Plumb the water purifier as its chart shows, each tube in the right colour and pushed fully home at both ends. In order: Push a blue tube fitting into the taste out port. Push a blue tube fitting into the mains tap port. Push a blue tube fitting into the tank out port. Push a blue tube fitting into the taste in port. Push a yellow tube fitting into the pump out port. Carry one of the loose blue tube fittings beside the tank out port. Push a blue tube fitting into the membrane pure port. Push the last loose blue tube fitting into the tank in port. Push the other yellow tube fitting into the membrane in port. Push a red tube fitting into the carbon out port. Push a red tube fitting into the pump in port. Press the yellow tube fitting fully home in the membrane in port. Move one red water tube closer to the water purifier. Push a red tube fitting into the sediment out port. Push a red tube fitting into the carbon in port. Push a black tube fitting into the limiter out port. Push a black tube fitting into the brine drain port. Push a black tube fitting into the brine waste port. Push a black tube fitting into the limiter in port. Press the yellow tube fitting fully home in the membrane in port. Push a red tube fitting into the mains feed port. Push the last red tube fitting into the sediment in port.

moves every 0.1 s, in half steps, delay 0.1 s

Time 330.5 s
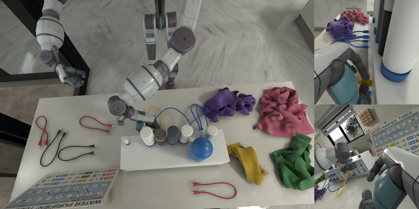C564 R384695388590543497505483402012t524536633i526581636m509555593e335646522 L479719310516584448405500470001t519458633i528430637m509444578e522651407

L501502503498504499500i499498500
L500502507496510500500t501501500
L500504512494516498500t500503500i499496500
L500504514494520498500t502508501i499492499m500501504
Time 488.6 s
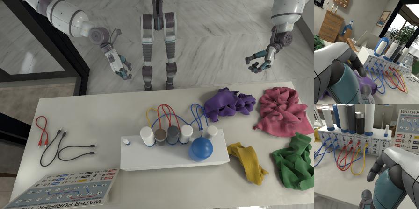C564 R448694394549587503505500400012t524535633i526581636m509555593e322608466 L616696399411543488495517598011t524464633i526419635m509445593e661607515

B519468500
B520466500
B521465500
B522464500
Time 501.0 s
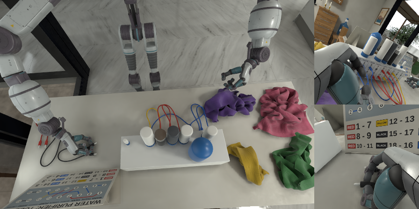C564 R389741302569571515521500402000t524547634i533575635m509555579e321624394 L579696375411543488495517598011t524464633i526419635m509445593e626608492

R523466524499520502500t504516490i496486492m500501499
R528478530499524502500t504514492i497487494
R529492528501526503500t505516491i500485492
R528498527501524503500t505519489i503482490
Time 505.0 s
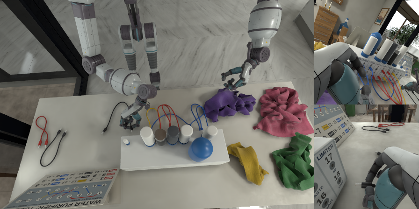C564 R449734324503582443400500494000t520547633i527575635m509556577e387706426 L579695375411543488495517598011t524464633i526419635m509445593e626607492

hold
R502500494502506501500
R503500485503512499500
R508500477504516500500
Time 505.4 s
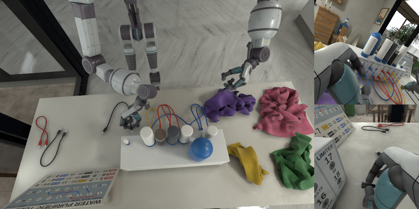C564 R449734323502582443400500496000t520547633i527574635m509556578e388706425 L579695375411543488495517598011t524464633i526419635m509445593e626607492

R507500474506518502500
R508498469504516500500t502510495i502489494
R504498464503512499500t502509496i502490495e534484469
R503500469503506499500e522484474
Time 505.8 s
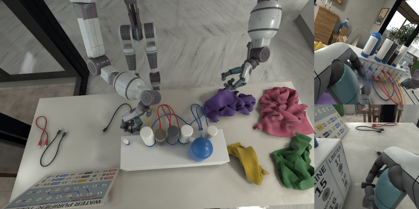C564 R450734317495584446400500509000t520547633i527575635m509556578e399703419 L580696375411543488495517598011t524464633i526419635m509445593e626607492

R501498477t502510495i502489494e512488481
R501500487t502509495i501490494
R500498488503500499500i501490495
R501498491
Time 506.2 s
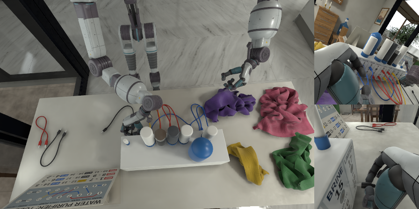C564 R450734313494585447401500511000t521547633i527574635m509556578e401701416 L579696375411543488495517598011t524464633i526419635m509445593e626607492

Rt502510495i502489494
Rt502509496i502490495
hold
Rt502510495i502489494
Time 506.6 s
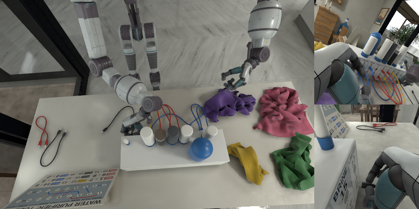C564 R450734312494585448401500511000t520547633i527574635m509556578e401701415 L579695375411543488495517598011t524464633i526419635m509445593e626607492

R499500497t503513494i503487493
R500500493499502502500t503516492i503484491
R500500488496502502500t502513493i502486492
R502500482496504500500t503515492i502484491
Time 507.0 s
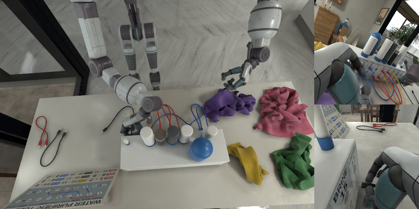C564 R450734311494585448401499511000t520547633i528574635m509556578e402701415 L579695375411543488495517598011t524464633i526419635m509445593e626607492

R500500481498508499500t505517491i504482489
R502500482500510500500t505519490i504480488
R501498479500510500500t506520489i504479487
R500498478500508500500
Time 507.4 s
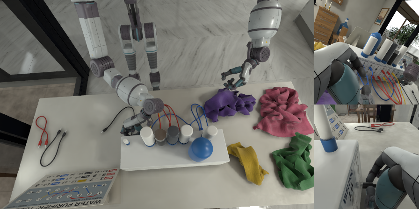C564 R450733309491584447401500516000t518548632i527575635m509556578e405700414 L579695375411543488495517598011t524464633i526419635m509445593e626607492

R498500477t508519490
R496502481t512519489i502481488
R496504483
R497504486500500500500
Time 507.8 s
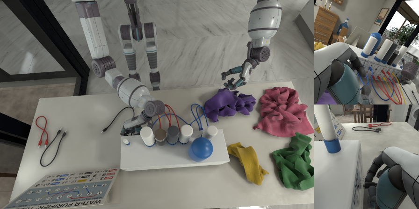C564 R450733308489584447402500520000t514549631i527574635m509556578e407699413 L580695375411543488495517598011t524464633i526419635m509445593e626607492

R499500487
hold
hold
R497500486500502500500
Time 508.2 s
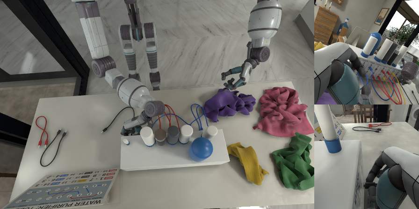C564 R450734307489584447402499520000t514549631i527574635m509556578e407699413 L579695375411543488495517598011t524464633i526419635m509445593e626607492

R498500484500506500500
R500500486500512500500
R500502486500516500500
R499500490500516500500
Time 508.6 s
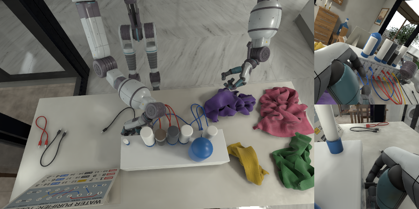C564 R450734307485584448404499527000t514549631i527574634m509556578e411697411 L580695375411543488495517598011t524464633i526419635m509445593e626607492

hold
hold
hold
hold
R498502496t507510496i502490495 L481498497500498500500
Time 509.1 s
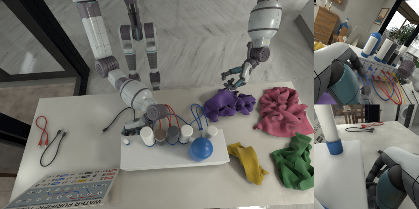C564 R450734307483584448405499530000t514549631i527574634m509556578e413697411 L579695375411543488495517598011t524464633i526419635m509445593e626607492

R500502500t499500500i500499500e507504507 L458494495500496500500
Rt500499500i500501500e510504506 L437490495500494500500e500496512
R500500500 L422486495500490500500e502494508
R498496503500494500500t501499500i500501500 L410484497498490499500e501492506
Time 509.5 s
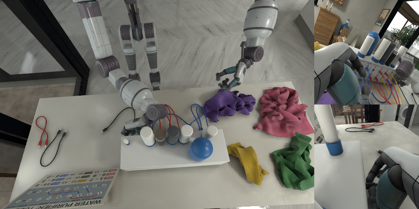C564 R450733307483584448405499531000t513547631i527575635m509556578e414697412 L569694374411543485492517598011t524464633i526419635m509445593e626607493

R496488507497486501500t501499500i500501500 L402480494498490499500e502492497
R496478517494478501500t501494501i499505500m500500501 L398482496498488499500e504494486
R494474527494472501500t505488502i499506500m500499506 L398484496498488499500e502496478
R493472533494468501500t508490501m500497509 L403486495500488500500e502502471
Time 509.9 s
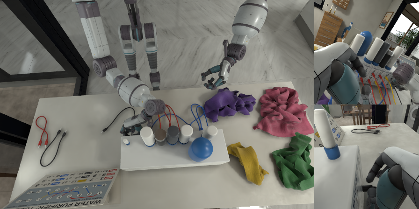C564 R450730310490582444401499516006t515541632i526580635m509556580e405701416 L546690372413543476483518597011t524464633i526419635m509445593e626605491

R491468532493466500500t508495501i500501501m500498509 L410482492499490502500
R483474534493468500500m500500507 L412488493500490500500
R472476532493470500500i500499500m500501506 L414490493498490499500
R462474530493468500500t501500500 L411494490499490497500e495516437
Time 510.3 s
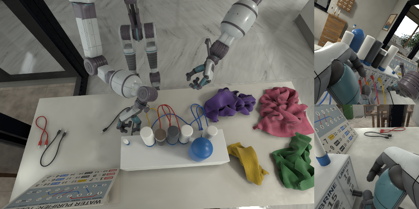C564 R448724316502580440400499495011t523536633i526581636m509554590e392704421 L529687370415543470476519595011t524464633i526419635m509445593e626606484

R448476533491466499500m500500502 L406500487501488498500e492524424
R432476535489464498500t501500500e360486548 L400504486502488497500
R418478535488464500500e344474554 L398506482502488497500
R408482536488464500500e337460564 L399514480503488495500
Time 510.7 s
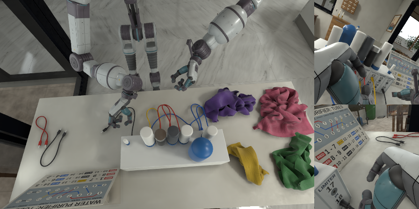C564 R437718323518576437405497470011t524536633i526581635m509555592e367703429 L509687367418545464469519593011t524464633i526419635m509445593e625610468

R403480533488464497500e334442569 L400518478505486496500
R403478533488464497500e336424570 L403518478505486496500
R405484534489464498500e348416581 L405524477505488496500
R406482532491464496500e373424601 L409526475506488494500
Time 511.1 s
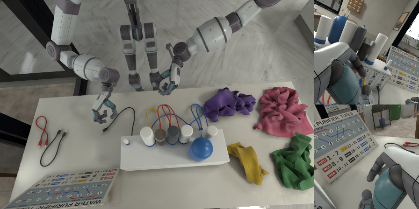C564 R418714331534570438416494447011t524536633i526581635m509554592e333692443 L488691362423548458461516591011t524464633i526419635m509445593e617618441

R404480531490466494500e388422611 L410530473506488494500
R406482532488466492500 L412536474506488494500
R405480529487466494500 L414536471508488495500
R405480529490466494500 L418540469508488495500e406548409
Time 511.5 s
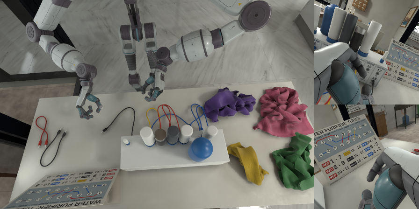C564 R397709339553564445434491426011t524536633i526581635m509554593e302666466 L467699356429553454454513588011t524464633i526419635m509445593e596631412

R412482526490468494500 L425540469508488495500e410542421
R421484523491472492500 L435538472508490495500e419538438
R429486521493474493500 L444532476508490495500e429532455
R440490519496478495500 L454530480505492496500e442532468
